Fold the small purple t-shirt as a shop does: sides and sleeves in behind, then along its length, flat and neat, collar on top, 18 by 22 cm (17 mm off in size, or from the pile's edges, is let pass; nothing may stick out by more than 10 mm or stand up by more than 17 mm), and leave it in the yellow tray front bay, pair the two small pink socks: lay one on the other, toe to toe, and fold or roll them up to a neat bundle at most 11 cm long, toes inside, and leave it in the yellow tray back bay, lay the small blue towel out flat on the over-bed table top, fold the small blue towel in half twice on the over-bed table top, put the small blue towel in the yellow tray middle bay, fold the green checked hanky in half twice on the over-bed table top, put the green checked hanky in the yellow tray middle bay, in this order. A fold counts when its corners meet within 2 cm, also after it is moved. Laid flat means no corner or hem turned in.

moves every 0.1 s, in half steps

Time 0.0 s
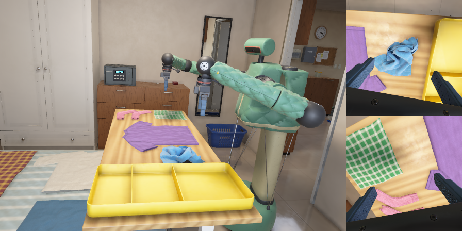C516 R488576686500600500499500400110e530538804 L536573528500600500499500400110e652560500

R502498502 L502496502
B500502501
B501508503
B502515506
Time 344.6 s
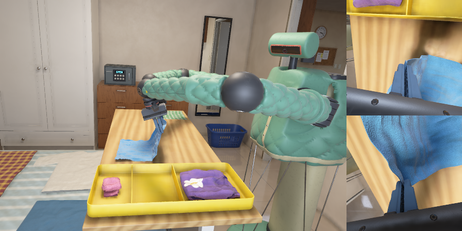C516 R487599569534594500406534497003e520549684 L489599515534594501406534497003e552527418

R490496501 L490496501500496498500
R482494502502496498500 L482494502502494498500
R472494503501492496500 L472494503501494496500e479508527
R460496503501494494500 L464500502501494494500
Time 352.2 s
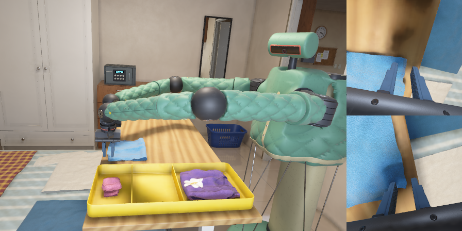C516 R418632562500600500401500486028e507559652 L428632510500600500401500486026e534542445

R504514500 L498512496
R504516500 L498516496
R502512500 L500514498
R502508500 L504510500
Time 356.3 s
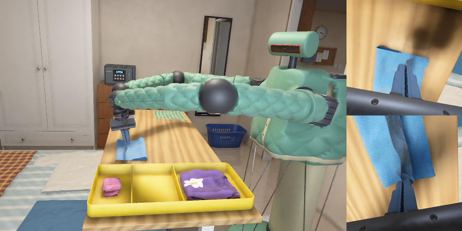C516 R442615567520598503403521486002e511551663 L451615514520598503403520486002e539534436

R547450508501500490500 L547452508503500490500e504488500
R547450508503500490500 L549450508503500490500e504490498
R547452508503500492500 L549452506501500492500
R549454508501500492500 L549454506501500494500
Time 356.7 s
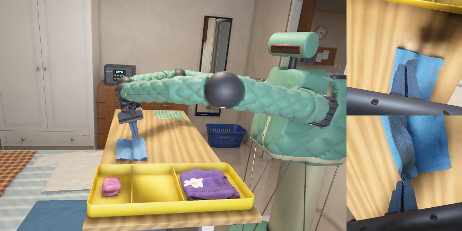C516 R452605569526596504405527486002e512548668 L461605516526597504404526486002e542528432

R549454508501500494500 L549454508501500492500
R551456508501500494500 L552458510501500492500e504492498
R556464509501500492500 L556464509501500492500e505492495
R560472513501500492500 L562472508501500492500e507496491
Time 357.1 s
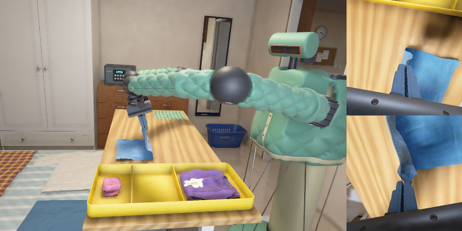C516 R463597571531595505406531487002e515545674 L472597518531595505406532487002e545524428

R562484510501500494500 L564484510501500494500e507502489
R560492511501500496500e508502517 L562492510501500496500e506506487
R551502508e506506513 L551502508e505510489
R541508507500500498500e503512508 L541508505
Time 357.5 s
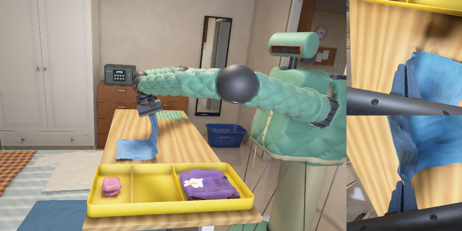C516 R474596573533594505407533487002e518544680 L484596520533594505407534487002e549522424

R527510505e500512502 L527508503
R516504502 L516506502
hold
hold
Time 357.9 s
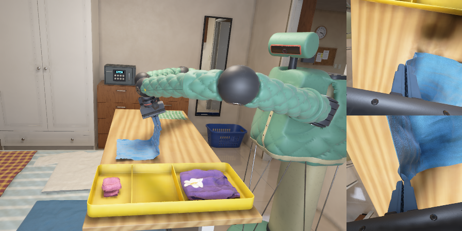C516 R477598574534594505407534487002e520545682 L487598521534594505407534487002e550522423

hold
hold
R500498498 L498496498
R494498499500498500500 L494498499500498500500
R484498498500496498500 L484498498500496498500
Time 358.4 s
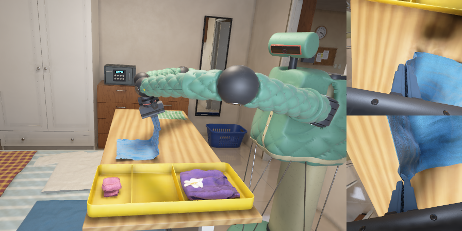C516 R476598574534594505407534486002e519545682 L486598521534594506407535486002e549523423

R473498497500496498500 L474500499500496498500
R463502495500496498500 L465504496500496496500
R455508494501498496500 L461510495501498496500e472524534
R455514494501500494500 L459518495501500496500e470530536
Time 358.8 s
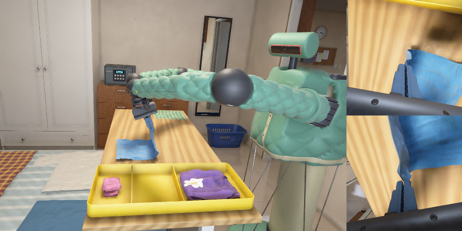C516 R467599573537593506409538484002e517546677 L477600520537593507409538484002e546525427

R459520495501500496500 L461524495501500496500e470534536
R461526495501500496500 L465528494501500496500e470538536
R465530494 L467530494500500496500e472538536
R467532492500500498500 L469534494500500496500e472538538
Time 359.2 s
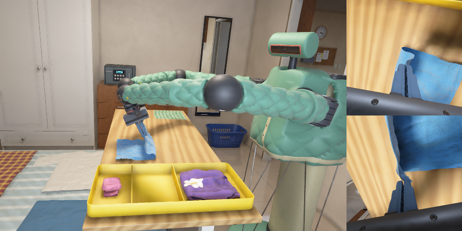C516 R458606573540591507410541484002e513549670 L469607519541591507410541484002e541530432

R467532494500500498500 L469532496
R469536494501500496500 L469534494502500498500
R469534494 L469532492501500496500
R467532492502498498500 L469532492
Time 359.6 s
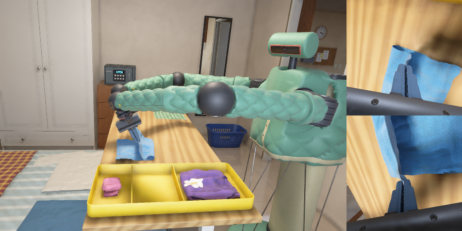C516 R450614571543590507411543484002e511553664 L461615518543590508412544484002e538537438

R467532492501498496500 L469532492500500498500
R467534492 L469532492500500498500e474540548
R467534492500500498500 L469532494500500498500e474536552
R467530492 L467530494500500498500
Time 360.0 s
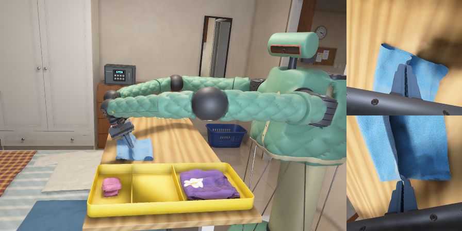C516 R442622570545589508413546484002e508557656 L454622517545589508413546484002e534542444

R467530492502500498500 L467530492502500498500
R463530493 L465530490
R465528490 L465526492500500500500
R469520492 L469520494
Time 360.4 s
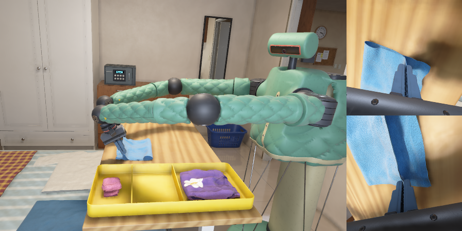C516 R434629568547588508413547484002e506561646 L445629515547588508413547485002e531549451

R473514493 L475514495
R483508494 L483506494e484528546
R492502497 L492502497e487522540
Le488520536
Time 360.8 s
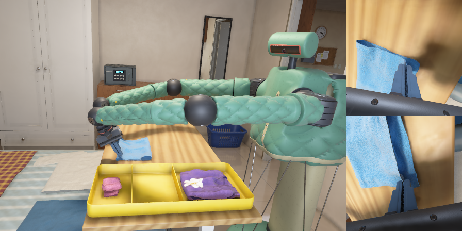C516 R430631568546588508413547484002e505562641 L442631515546588508413547485002e529551456

hold
hold
hold
R496500497 L500502498
